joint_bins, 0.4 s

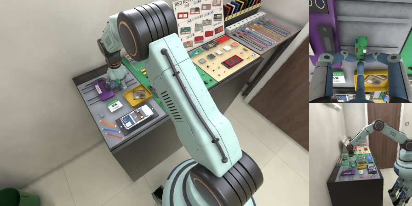R joints -1 44 80 0 51 119, 581 9 20, -1 0 -100, -47 -88 1, 15, tips 0 -19 132, 16 10 132, -7 5 130. Torso joints 304. Camera 29 169 643, 47 -33 -82, -57 -82 0

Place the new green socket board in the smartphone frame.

131 97 180 128 111 125 22 128 128 128 128 128 128 128 128 128 128
